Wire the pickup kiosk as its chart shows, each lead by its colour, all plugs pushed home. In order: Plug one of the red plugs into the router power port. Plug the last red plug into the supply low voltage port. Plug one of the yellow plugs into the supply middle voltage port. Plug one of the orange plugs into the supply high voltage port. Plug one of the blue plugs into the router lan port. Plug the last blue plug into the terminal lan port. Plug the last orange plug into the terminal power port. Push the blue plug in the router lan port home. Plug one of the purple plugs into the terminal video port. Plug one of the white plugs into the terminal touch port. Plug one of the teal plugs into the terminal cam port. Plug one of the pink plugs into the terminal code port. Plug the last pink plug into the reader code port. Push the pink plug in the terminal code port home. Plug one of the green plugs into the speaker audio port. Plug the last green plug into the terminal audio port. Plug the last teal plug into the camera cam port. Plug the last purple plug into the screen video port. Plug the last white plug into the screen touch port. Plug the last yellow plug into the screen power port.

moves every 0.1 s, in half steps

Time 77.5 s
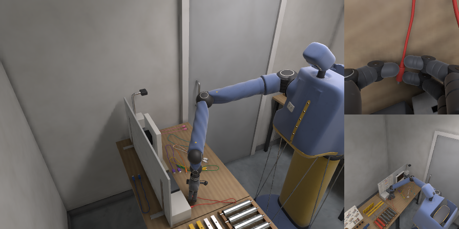C534 R526850516494600498484497401006t500484659i515513660m485512661e553720616

Rt500506497i500495498m500495497
R503502500t500513493i500491495m500490494
Rt500517490i500487493m500486492
hold
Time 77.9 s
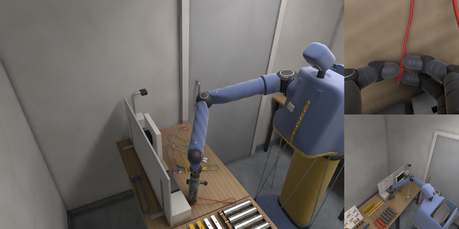C534 R526850516494600498484497401002t500486657i515511659m485511659e553721616

hold
Rt500516491
hold
R503488500
R503472500
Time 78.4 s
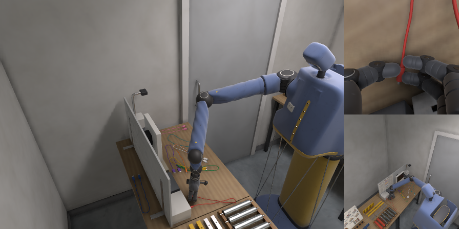C534 R526849516494600498484497401002t500487658i515511659m485511660e553720616

R503450503501488501500t500516490i500487493m500486493
R503432508503474500500
R504430517503462500500e492446520
R507440528503456500500e493446529
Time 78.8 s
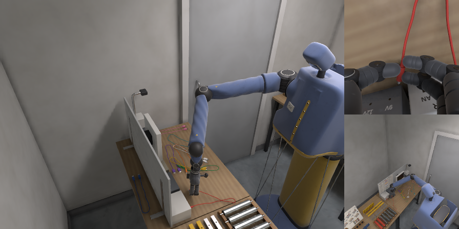C534 R526838518494600498501498400002t500487658i515511659m485511660e551711620

R507454539503454500500e495454538
R508466548503452500500e496464548
R495486547501454501500e498476544
R475506542501458501500e498490528
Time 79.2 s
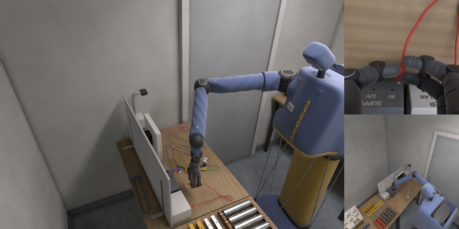C534 R526831529493600496539499408002t500487658i515511659m485511660e550702629

R460528523503470500500e500508500
R446540497503486500500
R454540485500496500500
R470524486
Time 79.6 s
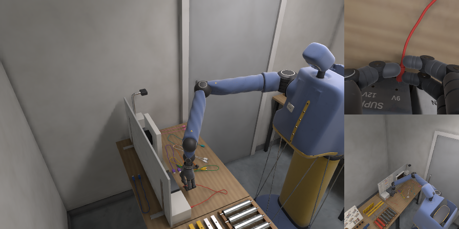C534 R516840529495600497549500413002t500487658i515511659m485511660e551705626

R487508493
R497500497
R501498499500500503500
hold
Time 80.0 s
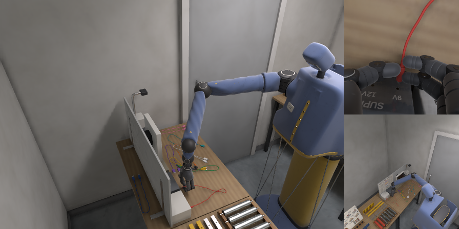C534 R515840529493600496549500413002t500487658i515511659m485511660e551707625

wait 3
R503496500
hold
hold
R500498497
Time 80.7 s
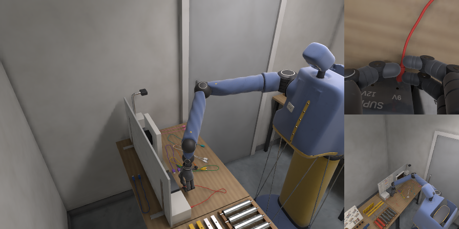C534 R515840529493600496549500413002t500487658i515511659m485511660e551707625

R496500496501500499500
R493500493
R493500493501500499500
R493498493501500499500
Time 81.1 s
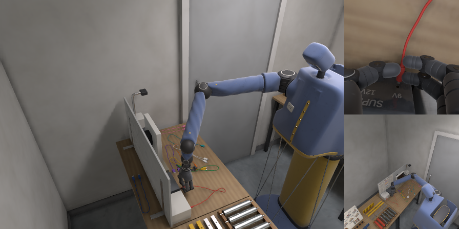C534 R513841528494600497548500413002t500487658i515511659m485511660e551707623

R493500493
R493500493
R493500496
R493498496
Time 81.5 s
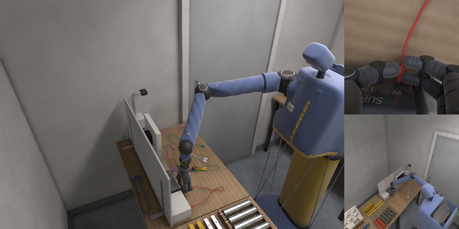C534 R511841527495600497548500413002t500487658i515511659m485511660e551708621

R493498496
R493496493t500517489i500486493m500485492
R493494493500500500500
R490494493
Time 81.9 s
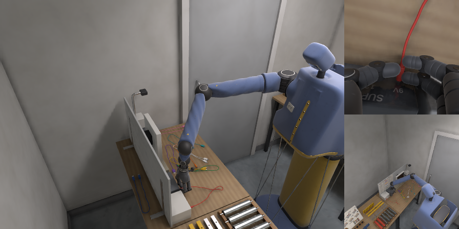C534 R509841526495600498548500413001t500486659i515510660m485511660e551708620

R488496492
R487496491
R485496489
R488496492
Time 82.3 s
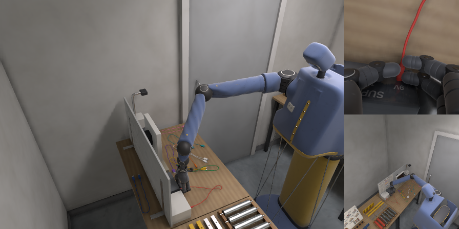C534 R508841526496600498548500413001t500486659i515510660m485511660e551708618

R487494491
hold
R501498499500500500500
hold
